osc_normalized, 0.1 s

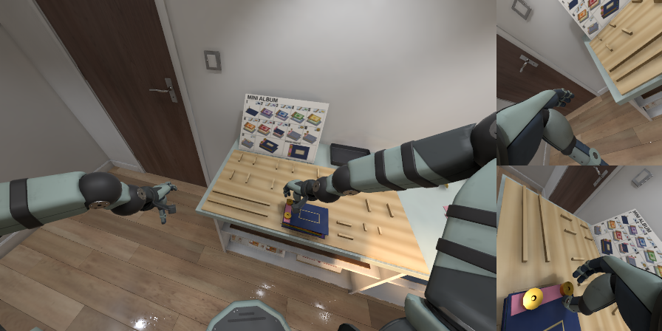R 477 -187 85, 0 1 -100, 95 30 0, 33, tips 12 16 104, 20 62 105, 5 62 105, -8 34 55. L 458 246 117, -1 1 -100, -100 -1 1, 81, tips 13 25 94, 18 -104 95, 4 -105 96, -11 -105 93. Base. Camera 135 -5 617, 71 -4 -71, -6 -100 0

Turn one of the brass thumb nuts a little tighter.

[0.008, -0.003, 0.001, 0.000, 0.003, 0.039, 0.16, 0.000, 0.000, 0.000, 0.000, 0.000, 0.000, 0.000, 0.000, 0.000, 0.000, 0.000, 0.000, 0.000, 0.000, 0.000, 0.000, 0.000, 0.000, -1.00, 0.000, 0.000, 0.000, 0.000, 0.000, 0.000, 0.000, 0.000, 0.000, 0.000, 0.000, 0.000, 0.000, 0.000, 0.000]
